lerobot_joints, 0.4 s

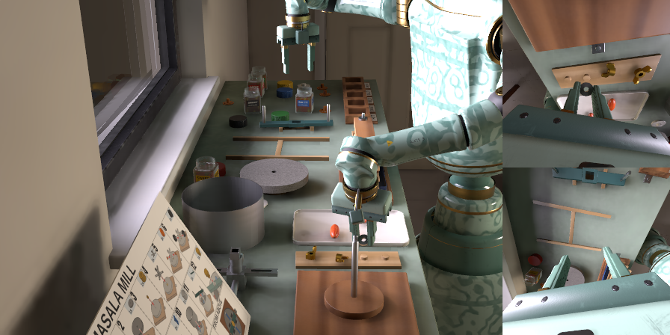R joints 94 68 -74 122 140 -125 10, 398 -303 250, 0 1 -100, -100 1 0, 62. L joints 83 53 -92 73 129 -96 93, 507 359 67, -17 -20 -96, 73 -69 1, 22. Torso joints 321. Base. Camera 1072 1487 774, -26 -88 -40, -95 29 -4
{"right_j1.pos": 93.7, "right_j2.pos": 67.8, "right_j3.pos": -73.8, "right_j4.pos": 122.4, "right_j5.pos": 140.0, "right_j6.pos": -125.5, "right_j7.pos": 9.8, "right_grip.pos": 57, "left_j1.pos": 83.1, "left_j2.pos": 52.7, "left_j3.pos": -91.7, "left_j4.pos": 72.8, "left_j5.pos": 129.1, "left_j6.pos": -96.2, "left_j7.pos": 93.3, "left_grip.pos": 20, "t1.pos": 321.0, "forward.pos": 0.0, "left.pos": 0.0, "turn_left.pos": 0.0}

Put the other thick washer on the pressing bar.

{"right_j1.pos": 93.7, "right_j2.pos": 67.8, "right_j3.pos": -73.8, "right_j4.pos": 122.5, "right_j5.pos": 140.0, "right_j6.pos": -125.4, "right_j7.pos": 9.7, "right_grip.pos": 57, "left_j1.pos": 94.5, "left_j2.pos": 56.3, "left_j3.pos": -91.7, "left_j4.pos": 80.6, "left_j5.pos": 139.0, "left_j6.pos": -109.4, "left_j7.pos": 104.8, "left_grip.pos": 11, "t1.pos": 321.1, "forward.pos": 0.0, "left.pos": 0.1, "turn_left.pos": 0.0}
